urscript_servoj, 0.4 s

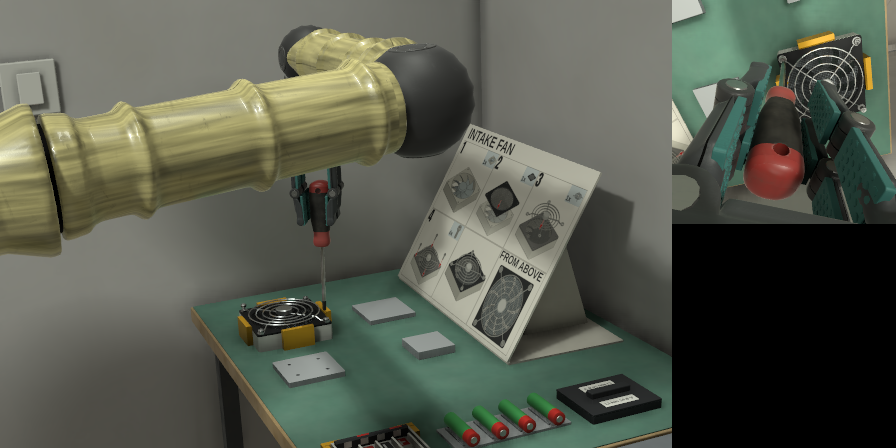R joints 93 15 88 87 -87 -89 30, 764 122 210, 0 1 -100, -66 75 0, 31. Torso joints 674. Base. Camera -109 -1119 631, 57 78 -28, 80 -60 -6
servoj([1.6279, 0.2681, 1.5341, 1.5250, -1.5130, -1.5466, 0.5278])
rq_move(185)
set_torso([0.674])
set_base([0.000, 0.000, 0.0000])

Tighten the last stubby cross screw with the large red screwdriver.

servoj([1.6309, 0.2303, 1.5544, 1.5207, -1.5116, -1.5633, -0.1357])
rq_move(255)
set_torso([0.672])
set_base([0.000, 0.000, -0.0001])
